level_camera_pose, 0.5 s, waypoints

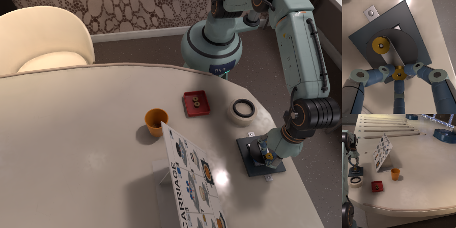R 323 657 261, 0 100 0, 64 0 -77, 19, tips 0 -17 146, 15 9 146, -15 9 146. Base. Camera 723, 0 84 54, 100 -1 0
R581664315500600500564500423019t500500500i500500500m500500500 B500500500

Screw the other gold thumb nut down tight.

R581664315500600500465500406004t500515493i483491491m518489489
